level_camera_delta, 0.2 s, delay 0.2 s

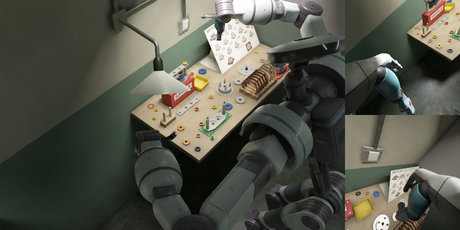R 184 1064 1558, 0 100 1, 15 -1 99, 21, tips 24 29 138, 25 86 135, 8 54 91. L -161 1193 817, 15 97 -20, 58 -25 -78, 119, tips 22 14 152, 30 -130 154, 6 -130 154. Base. Camera 1428, -5 73 68, 100 6 0

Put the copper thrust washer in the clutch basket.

R404533440499504500510t500494497i499507502m500500503 L500500500500500500500 B500500500
